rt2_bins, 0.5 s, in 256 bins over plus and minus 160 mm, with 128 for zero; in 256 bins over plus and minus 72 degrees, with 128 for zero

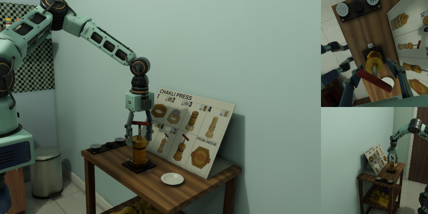R 509 -56 118, 1 0 -100, 100 -9 1, 80. Base. Camera -136 -780 501, 70 67 -25, 70 -72 4

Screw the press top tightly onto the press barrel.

0 128 128 128 128 128 128 168 128 128 128
